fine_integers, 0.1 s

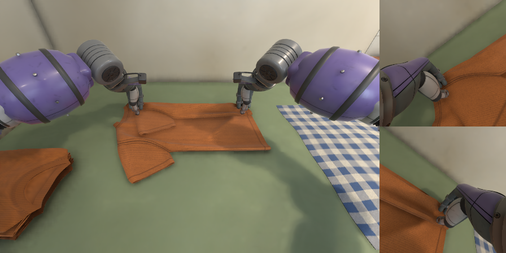R 705 -176 821, 5 0 -100, 100 0 5, 13, tips 15 33 124, 21 61 126, 4 61 125, -12 61 122. L 699 171 821, 5 0 -100, -100 0 -5, 12, tips 15 -33 124, 21 -60 125, 4 -61 125, -13 -61 122. Base. Head 0 39. Camera 220 0 1132, 78 0 -63, 0 -100 0
70506,-17622,82068,21992,21891,569,1309,1510,3283,12443,2107,6087,12577,390,6098,12487,-1247,6104,12156,69942,17111,82094,-21901,21987,-580,1228,1476,-3314,12404,2091,-6008,12518,410,-6075,12507,-1263,-6107,12197,0,0,0,-22,6801

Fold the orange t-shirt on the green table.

70505,-17622,81868,21997,21896,564,1288,1497,3287,12445,2103,6077,12576,416,6156,12513,-1249,6097,12158,69943,17111,81794,-21899,21987,-582,1216,1504,-3253,12379,2095,-6029,12524,412,-6014,12469,-1265,-6178,12197,-19,0,0,-24,6802
